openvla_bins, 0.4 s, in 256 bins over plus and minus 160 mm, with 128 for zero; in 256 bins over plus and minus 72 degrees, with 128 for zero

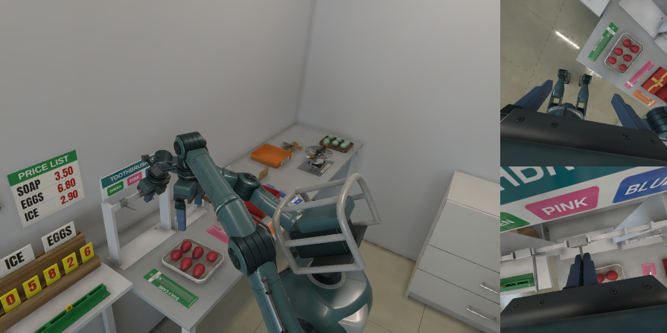R -378 117 1298, -42 64 64, 55 -39 74, 4. L -164 128 965, -8 86 50, 23 -47 85, 110. Base. Camera 1040, 8 -86 -50

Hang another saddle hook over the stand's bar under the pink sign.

128 128 128 128 128 128 59 128 128 128 128 128 128 255 128 128 128
